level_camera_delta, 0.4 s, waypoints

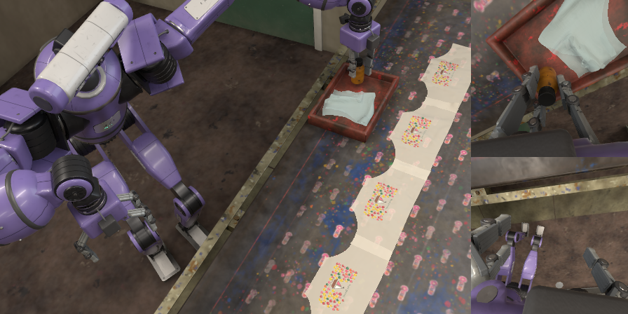R -409 866 471, 0 100 0, -79 0 -62, 128. L 221 1004 1084, -1 100 0, -79 0 -62, 28. Camera 1086, -13 78 61, 99 17 0

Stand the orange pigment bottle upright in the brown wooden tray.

R500500500 L499514499499500499512
